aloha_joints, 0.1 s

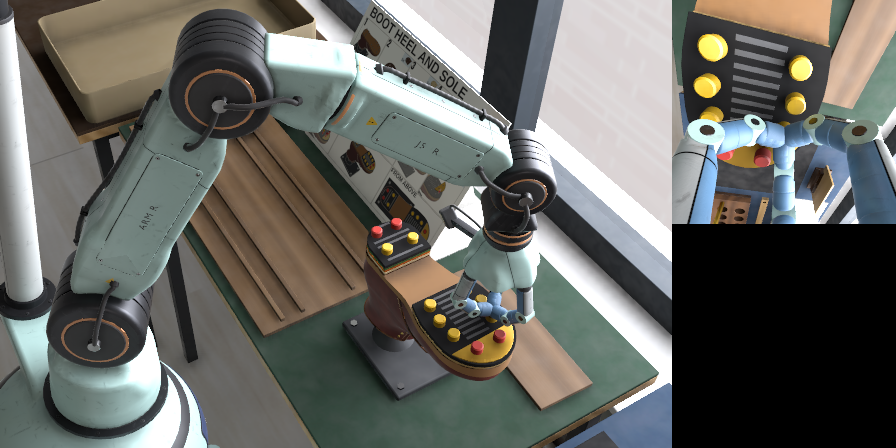R joints 28 14 97 5 61 -13, 416 -221 1037, 1 0 -100, 96 -29 1, 0, tips 0 -6 132, 6 4 133, -6 3 133. Torso joints 249. Base. Camera -129 -738 1947, 35 60 -72, 86 -50 1
[0.492, 0.250, 1.690, 0.087, 1.056, -0.230, 0.00, 0.000, -0.006, 0.132, 0.006, 0.004, 0.133, -0.006, 0.003, 0.133, 0.249, 0.000, 0.000, 0.000]

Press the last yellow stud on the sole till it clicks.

[0.495, 0.259, 1.691, 0.088, 1.047, -0.234, 0.00, 0.000, -0.004, 0.131, 0.002, 0.002, 0.131, -0.002, 0.002, 0.131, 0.249, 0.000, 0.000, 0.000]
